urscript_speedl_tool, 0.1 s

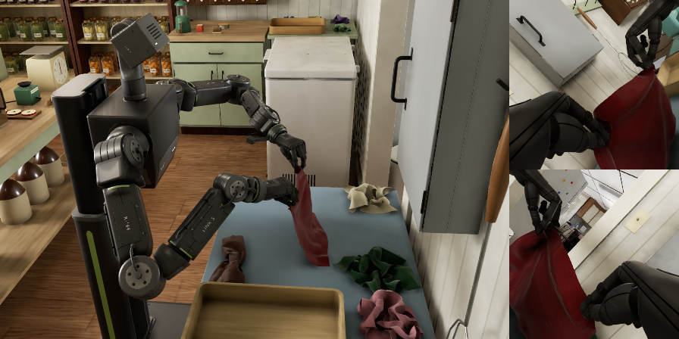R 73 702 1124, 45 86 23, 77 -51 39, 0, tips 11 36 105, 19 38 104, 3 44 106, -9 36 47, -18 35 43. L 110 700 1308, 32 86 -39, -54 51 67, 0, tips 12 -39 105, 21 -39 105, 2 -40 105, -8 -36 46, -18 -35 42. Base. Camera 1675, -1 47 88, 100 3 0

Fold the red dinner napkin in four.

speedl(in_tool([-0.021, -0.004, -0.092, -0.17, -0.01, -0.01]), a=5) # right
rq_move(255) # right
set_thumb([0.000, 0.000, 0.000]) # right
set_index([0.000, 0.000, 0.000]) # right
set_middle([0.000, 0.000, 0.000]) # right
set_ring([0.000, 0.000, 0.000]) # right
set_little([0.000, 0.000, 0.000]) # right
speedl(in_tool([0.069, -0.043, -0.047, 0.12, -0.02, 0.00]), a=5) # left
rq_move(255) # left
set_thumb([0.000, 0.000, 0.000]) # left
set_index([0.000, 0.000, 0.000]) # left
set_middle([0.000, 0.000, 0.000]) # left
set_ring([0.000, 0.000, 0.000]) # left
set_little([0.000, 0.000, 0.000]) # left
set_base([0.000, 0.000, 0.00])
